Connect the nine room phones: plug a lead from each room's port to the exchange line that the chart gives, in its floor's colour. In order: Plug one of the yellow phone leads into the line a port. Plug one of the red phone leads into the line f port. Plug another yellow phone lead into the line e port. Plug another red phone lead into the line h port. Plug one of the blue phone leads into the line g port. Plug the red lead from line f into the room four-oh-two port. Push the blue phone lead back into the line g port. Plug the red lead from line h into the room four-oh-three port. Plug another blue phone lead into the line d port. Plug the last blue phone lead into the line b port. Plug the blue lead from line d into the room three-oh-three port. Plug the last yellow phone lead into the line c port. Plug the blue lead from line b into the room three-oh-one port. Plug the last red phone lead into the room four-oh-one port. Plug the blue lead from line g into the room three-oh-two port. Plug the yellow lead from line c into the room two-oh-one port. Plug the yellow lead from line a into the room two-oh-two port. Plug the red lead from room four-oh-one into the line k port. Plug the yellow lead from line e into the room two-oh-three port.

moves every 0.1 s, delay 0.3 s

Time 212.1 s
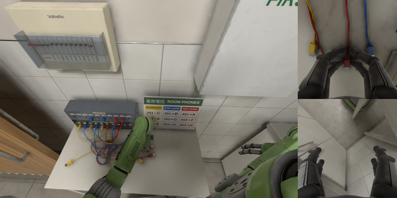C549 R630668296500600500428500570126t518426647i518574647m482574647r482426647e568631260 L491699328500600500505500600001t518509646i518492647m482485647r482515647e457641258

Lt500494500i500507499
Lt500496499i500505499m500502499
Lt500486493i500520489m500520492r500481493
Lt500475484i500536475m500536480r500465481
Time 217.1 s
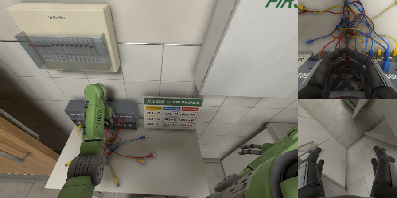C549 R631669296500600500429500570126t518426647i518574647m482574647r482426647e568632260 L438666349500600496400500507000t518503646i518494648m482488646r482512646e443625278

L499499508e500497506
L500499507e500498505
L500499507r500458471e500499505
L499499505e500499501
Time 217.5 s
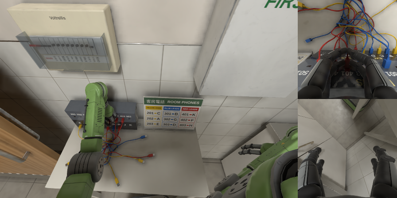C549 R631668296500600501428500570126t518426647i518574647m482574647r482426647e568633261 L438666351500600496400500507000t518503646i518494648m482488646r482512646e443624280

L499499502
L499500501
L499499499
L499499498501500500500
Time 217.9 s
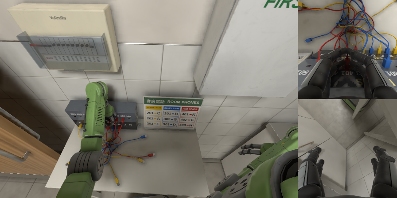C549 R631669296500600501428500570126t518426647i518574647m482574647r482426647e568633261 L438667351500600496400500507000t518503646i518494648m482488646r482512646e443623280

hold
L499499498
hold
hold
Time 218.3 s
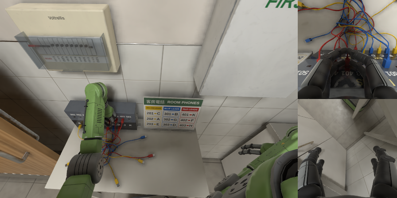C549 R631669296500600500428500570126t518426647i518574647m482574647r482426647e568633260 L438666350500600497400500507000t518503646i518494648m482488646r482512646e443624278

Lt500473482i500541468m500539474r500461475
Lt500489492i500523485m500523488r500477488
Lt500508499i500497496m500502498r500498498
Lt500515500i500487498m500494500r500506500
Li500487500m500493500r500506500
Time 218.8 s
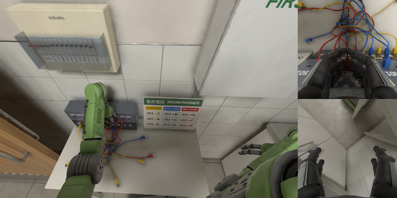C549 R631669296500600500428500570126t518426647i518574647m482574647r482426647e568632259 L438666350500600497400500507000t518503646i518494648m482488646r482512646e443624277

Lm500494501r500506501
Lr500503501
Lr500503501
L500497498
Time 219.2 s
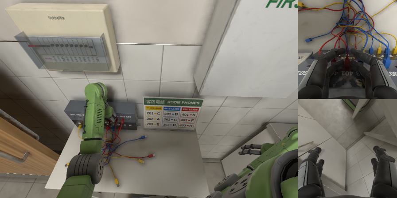C549 R631669296500600500428500570126t518426647i518574647m482574647r482426647e568633260 L438666350500600497400500507017t518517646i518484646m482483646r482517646e443624277

L500490497r500503501
L501488490m500499500r500501500
L505491478500502500500m500501500r500499500
L512496468501508500500
